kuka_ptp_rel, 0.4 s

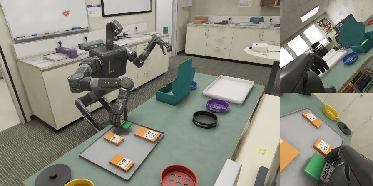R joints 99 53 -87 85 54 -104 108, 578 -428 49, 1 0 -100, 17 -99 0, 53, tips 16 12 124, 21 80 125, 4 80 125, -13 80 121, -27 77 109. L joints -22 49 92 109 113 -88 -31, 272 534 205, 54 -20 -82, -77 28 -57, 45, tips 15 -17 124, 21 -77 125, 4 -77 125, -12 -78 122, -28 -80 109. Torso joints 169. Base. Camera 1223 -1036 654, -58 69 -43, 78 63 -3

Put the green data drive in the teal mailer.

R: PTP_REL {A1 -0.29, A2 0.49, A3 0.31, A4 19.35, A5 -10.50, A6 0.04, A7 10.52}
R: GRIP(37.8)
R: SET_thumb({thumb_x -1.4, thumb_y 1.2, thumb_z 0.7})
L: PTP_REL {A1 0.00, A2 -0.02, A3 -0.07, A4 0.00, A5 -0.03, A6 0.03, A7 -0.04}
